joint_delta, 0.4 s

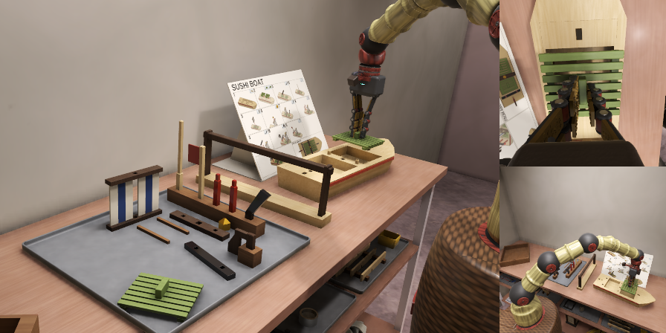R joints 51 45 17 58 0 60 54, 513 -587 137, 0 1 -100, -97 25 0, 11. Torso joints 249. Camera 133 919 562, 42 -84 -35, -88 -47 8

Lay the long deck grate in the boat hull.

R501522507491498476499489
